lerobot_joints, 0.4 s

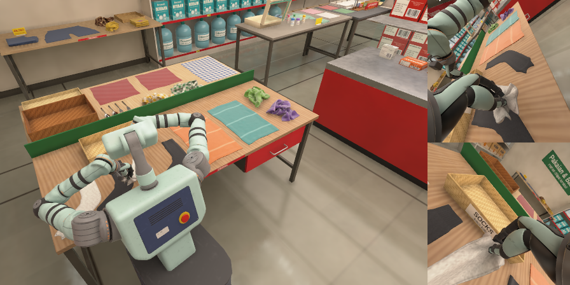R joints 97 65 -65 108 -147 94 -140, 612 -158 886, 0 0 -100, 100 0 0, 0, tips 13 30 105, 18 41 105, 4 39 105. L joints 81 40 -43 137 101 -109 76, 388 -6 886, 0 0 -100, -48 88 0, 0, tips 14 -40 104, 18 -52 104, 4 -46 105. Torso joints 112. Base. Camera -524 226 1814, 59 -50 -64, -65 -76 0
{"right_j1.pos": 97.0, "right_j2.pos": 64.8, "right_j3.pos": -65.1, "right_j4.pos": 108.2, "right_j5.pos": -146.7, "right_j6.pos": 93.9, "right_j7.pos": -140.2, "right_grip.pos": 0, "right_thumb_x.pos": 12.6, "right_thumb_y.pos": 29.7, "right_thumb_z.pos": 105.1, "right_index_x.pos": 17.8, "right_index_y.pos": 40.6, "right_index_z.pos": 105.0, "right_middle_x.pos": 3.9, "right_middle_y.pos": 39.0, "right_middle_z.pos": 105.1, "left_j1.pos": 81.4, "left_j2.pos": 40.3, "left_j3.pos": -42.5, "left_j4.pos": 136.7, "left_j5.pos": 100.8, "left_j6.pos": -108.7, "left_j7.pos": 75.8, "left_grip.pos": 0, "left_thumb_x.pos": 14.0, "left_thumb_y.pos": -39.5, "left_thumb_z.pos": 103.8, "left_index_x.pos": 18.5, "left_index_y.pos": -52.1, "left_index_z.pos": 104.3, "left_middle_x.pos": 4.2, "left_middle_y.pos": -46.3, "left_middle_z.pos": 104.9, "t1.pos": 111.8, "forward.pos": 0.0, "left.pos": 0.0, "turn_left.pos": 0.0}

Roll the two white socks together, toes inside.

{"right_j1.pos": 100.8, "right_j2.pos": 58.0, "right_j3.pos": -67.7, "right_j4.pos": 106.5, "right_j5.pos": -149.3, "right_j6.pos": 97.6, "right_j7.pos": -137.0, "right_grip.pos": 0, "right_thumb_x.pos": 16.9, "right_thumb_y.pos": 64.2, "right_thumb_z.pos": 86.5, "right_index_x.pos": 14.9, "right_index_y.pos": 18.7, "right_index_z.pos": 92.1, "right_middle_x.pos": 4.3, "right_middle_y.pos": 28.7, "right_middle_z.pos": 98.5, "left_j1.pos": 76.6, "left_j2.pos": 49.1, "left_j3.pos": -36.6, "left_j4.pos": 141.5, "left_j5.pos": 105.1, "left_j6.pos": -105.8, "left_j7.pos": 70.8, "left_grip.pos": 0, "left_thumb_x.pos": 17.4, "left_thumb_y.pos": -67.8, "left_thumb_z.pos": 87.0, "left_index_x.pos": 17.1, "left_index_y.pos": -35.8, "left_index_z.pos": 98.1, "left_middle_x.pos": 4.2, "left_middle_y.pos": -35.4, "left_middle_z.pos": 99.5, "t1.pos": 111.8, "forward.pos": 0.2, "left.pos": 0.0, "turn_left.pos": 0.0}
